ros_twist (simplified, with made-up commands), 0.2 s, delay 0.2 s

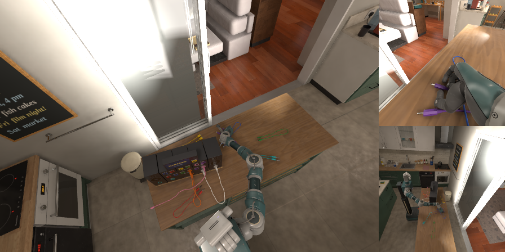R 759 -409 854, 55 10 -83, 20 -98 1, 11, tips 17 28 106, 18 65 108, 6 43 74, -9 40 66, -21 39 59. Base. Camera 91 9 2213, 53 -10 -84, -39 -91 -14

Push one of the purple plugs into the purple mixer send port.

twist: {linear: {x: 0.000, y: 0.001, z: -0.013}, angular: {x: 0.00, y: 0.00, z: 0.00}}
gripper: {position: 0.012}
thumb: {thumb_x: 0.000, thumb_y: 0.000, thumb_z: 0.000}
index: {index_x: 0.000, index_y: 0.000, index_z: 0.000}
middle: {middle_x: 0.000, middle_y: 0.000, middle_z: 0.000}
ring: {ring_x: 0.000, ring_y: 0.000, ring_z: 0.000}
little: {little_x: 0.000, little_y: 0.000, little_z: 0.000}
cmd_vel: {linear: {x: 0.000, y: 0.000}, angular: {z: 0.00}}
